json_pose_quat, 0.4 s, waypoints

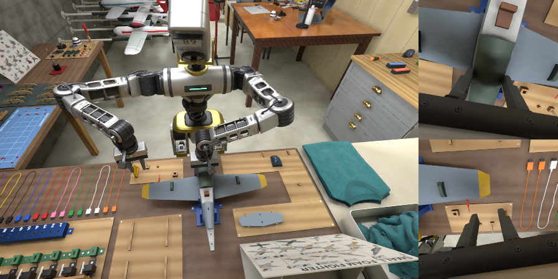R 359 -270 177, 0 0 -100, 18 -98 0, 36. L 370 0 116, -1 0 -100, 0 -100 0, 53. Base. Camera 870 -34 851, -69 7 -72, 11 99 0
{"right": {"position": [0.359, -0.270, 0.177], "rotation": [0.000, 0.996, 0.089, -0.001], "gripper": 0.036}, "left": {"position": [0.370, 0.000, 0.116], "rotation": [0.000, -1.000, -0.002, 0.005], "gripper": 0.053}, "base": [0.000, 0.000, 0.000]}

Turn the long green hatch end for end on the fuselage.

{"right": {"position": [0.360, -0.270, 0.177]}, "left": {"position": [0.370, 0.000, 0.119], "rotation": [0.001, -1.000, -0.002, 0.006], "gripper": 0.051}}
